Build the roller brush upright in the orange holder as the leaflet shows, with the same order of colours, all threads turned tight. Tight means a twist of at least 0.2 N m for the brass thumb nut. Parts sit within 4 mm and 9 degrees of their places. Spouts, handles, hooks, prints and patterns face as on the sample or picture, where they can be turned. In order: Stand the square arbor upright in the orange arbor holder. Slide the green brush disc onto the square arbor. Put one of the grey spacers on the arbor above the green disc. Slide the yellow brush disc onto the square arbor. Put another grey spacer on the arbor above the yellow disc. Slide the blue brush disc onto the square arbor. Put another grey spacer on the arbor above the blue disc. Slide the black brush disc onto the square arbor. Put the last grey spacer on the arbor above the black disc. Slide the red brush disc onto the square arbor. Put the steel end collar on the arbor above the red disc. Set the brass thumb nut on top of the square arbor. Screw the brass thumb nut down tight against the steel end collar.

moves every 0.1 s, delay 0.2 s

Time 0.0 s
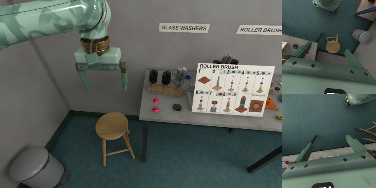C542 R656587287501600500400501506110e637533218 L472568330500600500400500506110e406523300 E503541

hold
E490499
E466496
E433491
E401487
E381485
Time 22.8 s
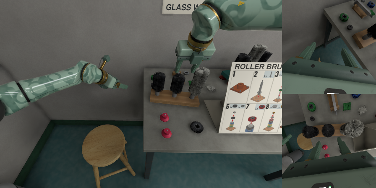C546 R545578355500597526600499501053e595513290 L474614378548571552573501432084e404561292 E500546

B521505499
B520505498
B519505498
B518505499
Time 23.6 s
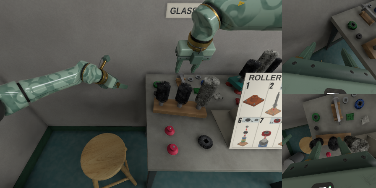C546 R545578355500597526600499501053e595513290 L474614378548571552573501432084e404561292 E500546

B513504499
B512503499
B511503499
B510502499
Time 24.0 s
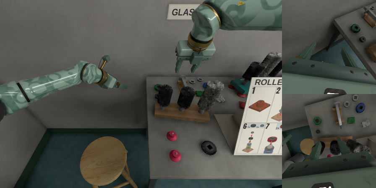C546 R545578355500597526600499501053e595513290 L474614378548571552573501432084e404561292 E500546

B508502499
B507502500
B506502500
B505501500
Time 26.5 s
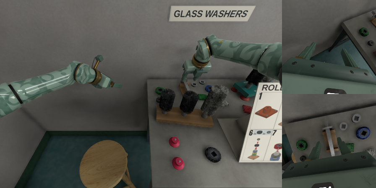C546 R565612381499597525600500505053e585540300 L466614379546571554576500435084e400561291 E500546

R500509500501501500493
R501520501501501500492
R501525501
R500524500
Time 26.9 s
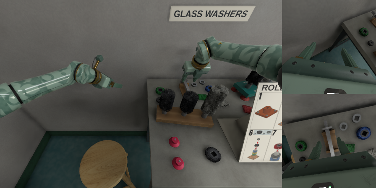C546 R565614382499596526600500504045e585541301 L466614379546570554576500435084e400561291 E500546

R499519499
R500512499
R500505500
hold
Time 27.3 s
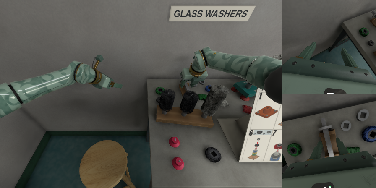C546 R565624382499596526600500504045e583547301 L466614379546571554576500435084e400561291 E500546

hold
R500499499500500501464
hold
R500500499500500500500
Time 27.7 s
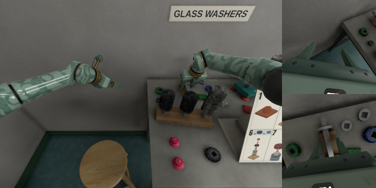C546 R565625382499596526600500504045e582548301 L466614379546570554576500435084e400561291 E500546

hold
hold
hold
R500491500 L510499500
R500481500 L522499500
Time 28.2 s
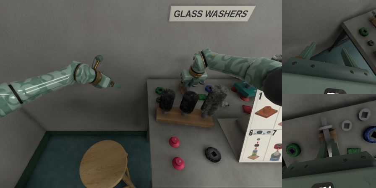C546 R565625382499596526600500504014e583548301 L466614379546571554576500435084e400561291 E500546

R501472499 L535499499
R502467499 L544500499
R509465499 L549500499500500501500
R518466499499500500500 L550499499
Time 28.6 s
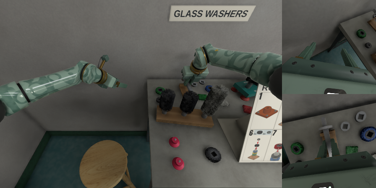C546 R565618382499596526600500504014e585544301 L475614379546571554576500435084e405562294 E500546

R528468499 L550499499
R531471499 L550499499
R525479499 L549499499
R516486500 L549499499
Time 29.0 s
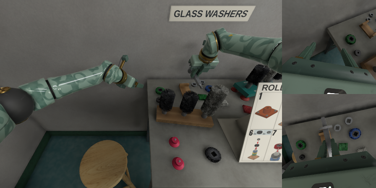C546 R572604382499597526600500504014e590536299 L497615379546571553576500435084e420563299 E500546

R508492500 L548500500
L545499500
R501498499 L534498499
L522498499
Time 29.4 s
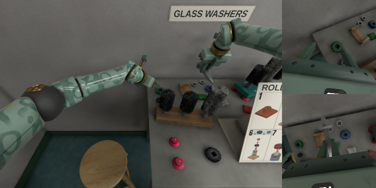C546 R580598382499597525600500504014e593533297 L518615379546571553576500435084e440563301 E500546

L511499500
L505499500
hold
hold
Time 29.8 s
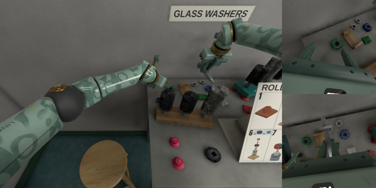C546 R580598382499597526600500504014e593533297 L529615379546571554576500435084e452562301 E500546

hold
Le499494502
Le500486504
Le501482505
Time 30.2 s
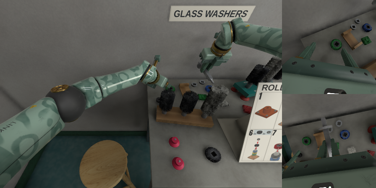C546 R580598382499597526600500504014e593533297 L530615379546571554576500435084e452562301 E500546

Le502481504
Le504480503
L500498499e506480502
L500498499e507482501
